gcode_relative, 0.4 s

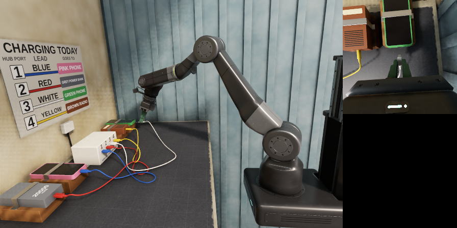R 684 -311 58, 41 -1 -91, 1 -100 1, 11. Base. Camera 329 733 371, 17 -95 -26, -99 -16 -7

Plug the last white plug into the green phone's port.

G91 G1 X0.6 Y0.9 Z-0.7 A0.0 B0.0 C0.0 S0.0
